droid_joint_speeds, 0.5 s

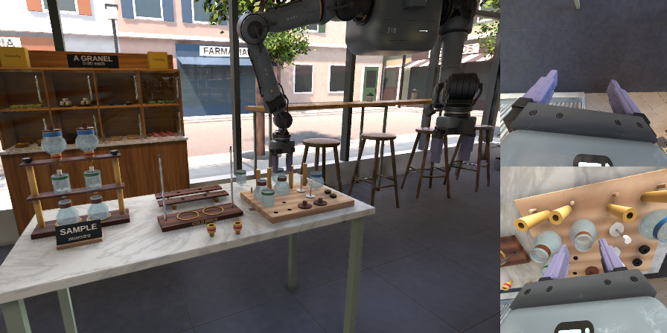R joints -11 81 -93 108 16 -26 70, -41 -440 856, 0 0 -100, -23 97 0, 56. L joints 9 -7 -40 89 -1 -101 41, 389 -50 976, 0 0 -100, 0 100 0, 94. Torso joints 632. Base. Camera 1110 -818 1181, -95 20 -25, 21 98 -2

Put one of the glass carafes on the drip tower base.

[0.01, -0.14, 0.03, -0.18, -0.05, 0.04, 0.03, 0.40, 0.00, 0.00, 0.00, 0.00, 0.00, 0.00, 0.00, 0.00, 0.000, 0.000, 0.000, 0.000]
